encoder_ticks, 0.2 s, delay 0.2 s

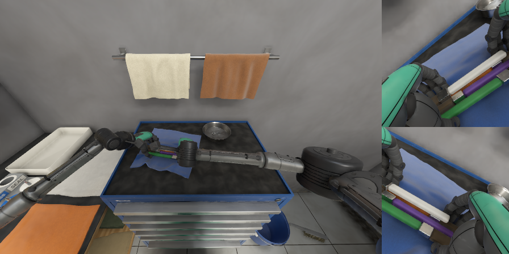R joints 67 24 -88 107 20 -80 98, 475 45 129, 17 18 -97, 98 -12 15, 44, tips 16 18 124, 21 77 126, 4 77 126, -12 72 122, -28 73 109. L joints 25 50 -31 111 50 -55 22, 504 174 129, 8 -21 -97, -94 32 -14, 46, tips 15 -16 125, 21 -77 126, 4 -78 125, -12 -77 122, -28 -80 109. Torso joints 360. Base. Head 0 36. Camera 99 0 579, 79 0 -61, 0 -100 0
2810,2323,1049,3269,2278,1137,3158,44,16,18,124,21,77,126,4,77,126,-12,72,122,-28,73,109,2331,2618,1693,3307,2613,1426,2295,46,15,-16,125,21,-77,126,4,-78,125,-12,-77,122,-28,-80,109,360,0,0,2048,2047,2458

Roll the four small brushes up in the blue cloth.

2810,2313,1035,3273,2240,1113,3171,25,16,25,123,21,74,125,4,75,125,-12,71,121,-28,73,109,2294,2633,1708,3333,2583,1473,2306,40,15,-22,124,21,-73,125,4,-77,125,-12,-71,122,-28,-74,109,360,0,0,2048,2046,2458
